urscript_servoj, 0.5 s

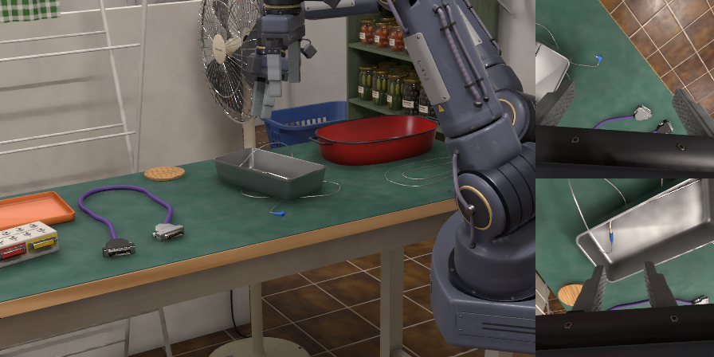R joints 27 38 34 64 -27 76 -38, 585 -304 147, 13 23 -96, -66 74 9, 41. L joints -40 33 -1 66 -15 94 40, 445 -13 276, 0 0 -100, 0 100 0, 110. Torso joints 424. Camera 20 1460 596, 29 -91 -31, -96 -29 -3
servoj([0.4748, 0.6600, 0.5857, 1.1243, -0.4760, 1.3265, -0.6657]) # right
rq_move(159) # right
servoj([-0.6937, 0.5835, -0.0185, 1.1476, -0.2614, 1.6337, 0.6896]) # left
rq_move(0) # left
set_torso([0.424])

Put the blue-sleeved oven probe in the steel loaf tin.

servoj([0.4753, 0.6560, 0.5868, 1.1251, -0.4728, 1.3307, -0.6653]) # right
rq_move(116) # right
